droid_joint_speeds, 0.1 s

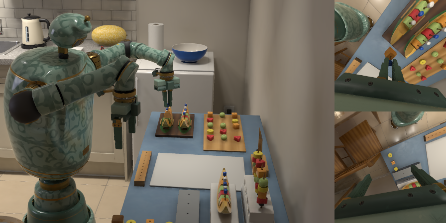R joints 136 62 -105 102 157 -130 87, 454 -344 1130, 0 0 -100, 0 100 0, 110. L joints 106 84 -95 123 125 -104 22, 400 376 970, 7 -6 -100, 77 64 1, 11. Torso joints 286. Base. Camera 901 -1559 1721, -23 90 -37, 97 25 1

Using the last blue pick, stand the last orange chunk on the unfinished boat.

[0.00, 0.00, 0.00, -0.01, 0.00, 0.00, 0.00, 0.00, -0.13, 0.51, 0.05, -0.24, 0.03, 0.04, -0.74, 0.92, 0.000, 0.000, 0.000, 0.00]
